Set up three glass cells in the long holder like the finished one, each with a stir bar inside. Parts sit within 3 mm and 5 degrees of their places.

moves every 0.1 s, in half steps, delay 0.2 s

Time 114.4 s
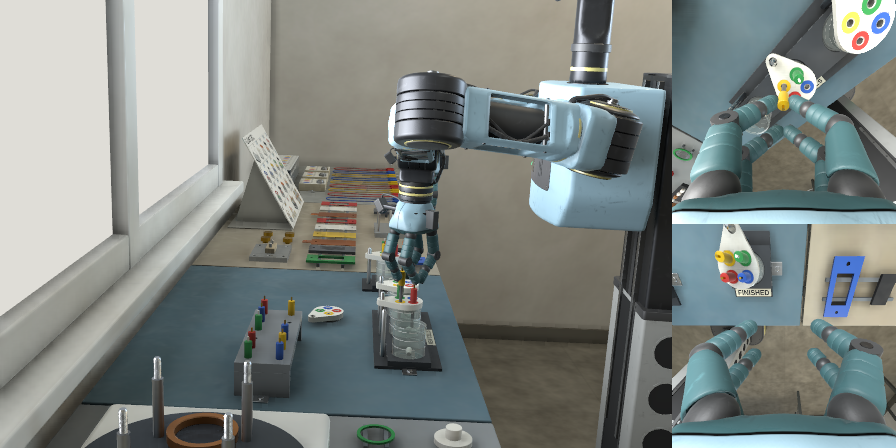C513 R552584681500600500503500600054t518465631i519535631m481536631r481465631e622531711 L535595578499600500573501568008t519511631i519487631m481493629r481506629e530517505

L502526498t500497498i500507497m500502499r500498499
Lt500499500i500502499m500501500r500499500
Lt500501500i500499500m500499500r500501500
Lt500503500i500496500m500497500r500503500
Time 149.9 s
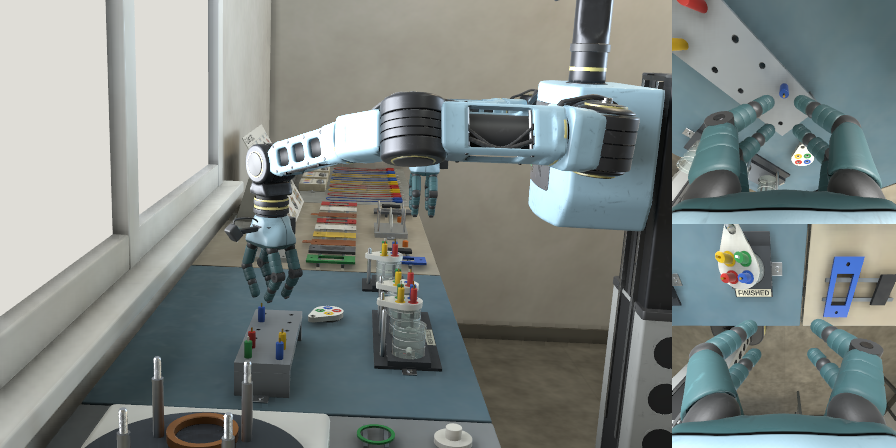C513 R552584681500600500503500600054t518465631i519535631m481536631r481465631e622531711 L474600569500600500432500574020t519518631i519482631m481482631r481518631e527524517

hold
hold
L502518498
L502534498
L502542498
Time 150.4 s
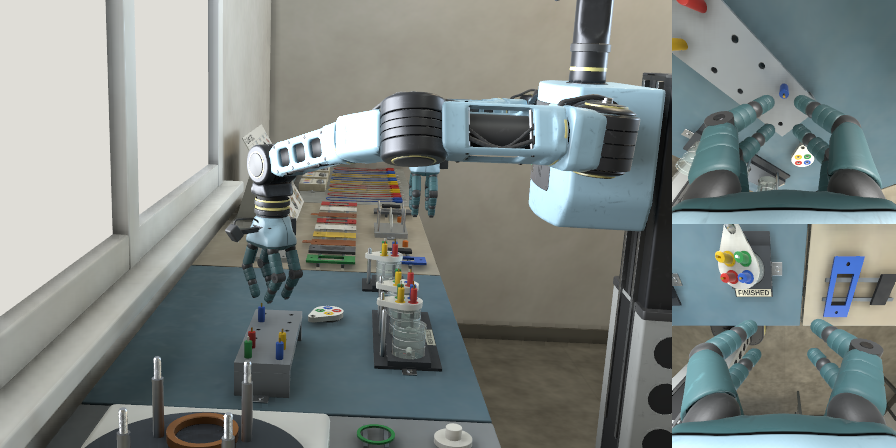C513 R552584681500600500503500600054t518465631i519535631m481536631r481465631e622531711 L474600569500600500432500574020t519518631i519482631m481482631r481518631e527524517

L500534498t500494500i500505500m500505500r500495500
L502520498
Lt500494500i500505500m500505500r500495500
Lt500496500i500505500m500505500r500495500
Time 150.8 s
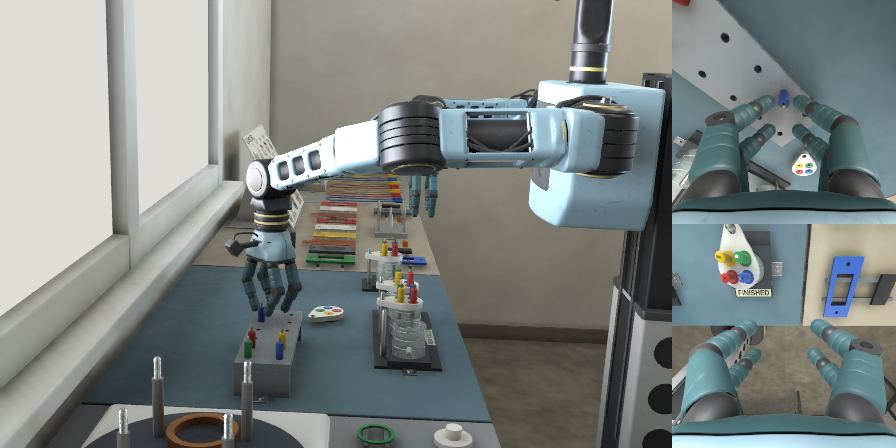C513 R552584681500600500503500600054t518465631i519535631m481536631r481465631e622531711 L474607569500600500432500574015t519515631i519484631m481484631r481516631e527528519

Lt500496498i500504498m500504498r500496498
Lt500494498i500508497m500507497r500492497
L502494498t500495497m500506497r500494497
L502470498t500494498i500510497m500506498r500494498
